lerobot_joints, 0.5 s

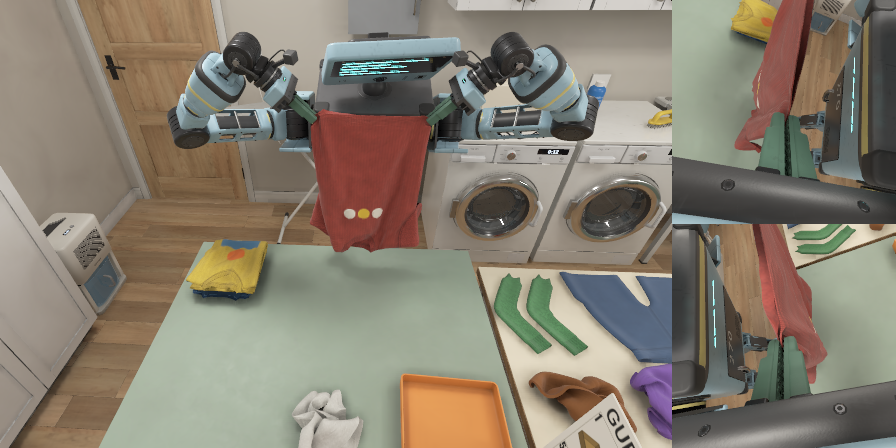R joints 122 55 -50 114 139 -89 -6, 307 -158 494, -8 69 -72, 99 -1 -12, 3. L joints 135 56 -66 115 144 -81 -10, 304 138 493, -8 -68 -72, -99 -1 12, 2. Torso joints 465. Base. Camera 1199 -29 869, -78 -6 -62, -7 100 -1
{"right_j1.pos": 122.5, "right_j2.pos": 54.5, "right_j3.pos": -50.0, "right_j4.pos": 113.8, "right_j5.pos": 139.4, "right_j6.pos": -88.7, "right_j7.pos": -6.2, "right_grip.pos": 3, "left_j1.pos": 135.1, "left_j2.pos": 56.3, "left_j3.pos": -66.3, "left_j4.pos": 114.8, "left_j5.pos": 143.6, "left_j6.pos": -81.3, "left_j7.pos": -10.5, "left_grip.pos": 2, "t1.pos": 464.5, "forward.pos": 0.0, "left.pos": 0.0, "turn_left.pos": 0.0}

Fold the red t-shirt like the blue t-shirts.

{"right_j1.pos": 121.6, "right_j2.pos": 58.6, "right_j3.pos": -49.3, "right_j4.pos": 122.5, "right_j5.pos": 145.1, "right_j6.pos": -85.6, "right_j7.pos": -1.0, "right_grip.pos": 4, "left_j1.pos": 135.9, "left_j2.pos": 59.8, "left_j3.pos": -66.3, "left_j4.pos": 123.5, "left_j5.pos": 148.4, "left_j6.pos": -78.9, "left_j7.pos": -4.8, "left_grip.pos": 0, "t1.pos": 464.3, "forward.pos": 0.0, "left.pos": -0.1, "turn_left.pos": 0.0}
